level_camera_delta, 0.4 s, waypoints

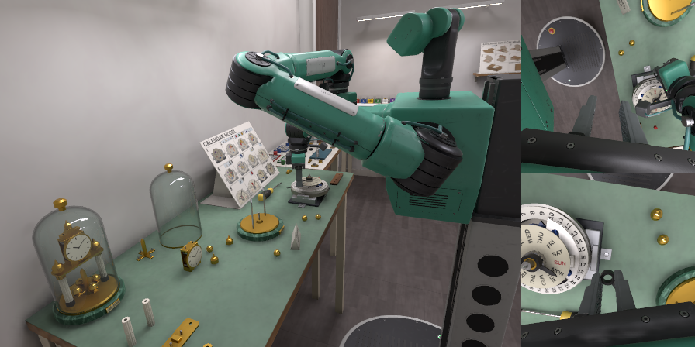R 115 433 1069, 0 100 -1, -14 -1 -99, 18. L 229 222 967, 0 100 0, -67 0 74, 32. Base. Camera 1383, -2 34 94, 100 7 0

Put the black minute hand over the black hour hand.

R515476527501563498483 B500500500
